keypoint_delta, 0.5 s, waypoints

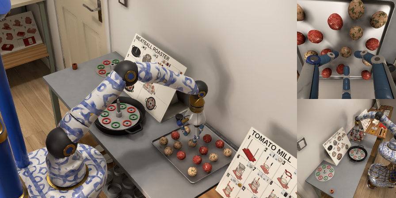R 200 1165 1255, -2 100 0, -12 -1 99, 46, tips 0 -31 146, 27 16 147, -27 15 147. Base. Camera 1235, 0 61 79, 100 0 0

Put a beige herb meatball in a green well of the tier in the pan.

R501539500500500505501500494t500504500i497499500m503499500
